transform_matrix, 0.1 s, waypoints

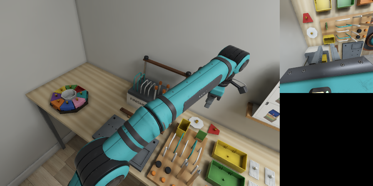R 644 -610 292, 0 0 -100, -94 34 0, 26. Base. Camera 132 -328 764, 73 5 -68, 13 -99 7
matrix: -0.337 -0.941 -0.004 0.644 -0.941 0.337 0.003 -0.610 -0.001 0.005 -1.000 0.292; gripper: 0.026
base: 0.000 0.000 0.000

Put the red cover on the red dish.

matrix: -0.324 -0.946 0.000 0.644 -0.946 0.324 0.009 -0.609 -0.008 0.003 -1.000 0.293
base: -0.008 -0.018 0.000
